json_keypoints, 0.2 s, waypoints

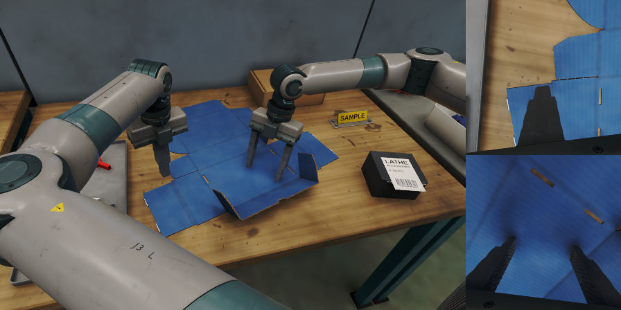R 593 -53 17, -8 19 -98, -91 -41 0, 82. L 695 199 55, -2 0 -100, 1 -100 0, 0. Base. Camera 180 366 612, 58 -43 -69, -55 -83 5
{"right": {"points": [602.8, -75.4, 134.4, 639.3, -32.3, 16.9, 546.4, -74.0, 16.9]}, "left": {"points": [697.5, 198.8, 175.2, 694.9, 189.0, 55.2, 694.8, 209.0, 55.2]}, "base": [0.0, 0.0, 0.000]}

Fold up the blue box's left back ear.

{"right": {"points": [601.0, -75.2, 125.9, 636.8, -31.5, 8.3, 543.7, -73.8, 8.7]}, "left": {"points": [703.8, 200.2, 165.3, 702.8, 190.0, 45.3, 702.6, 210.5, 45.4]}, "base": [0.1, 0.1, 0.000]}
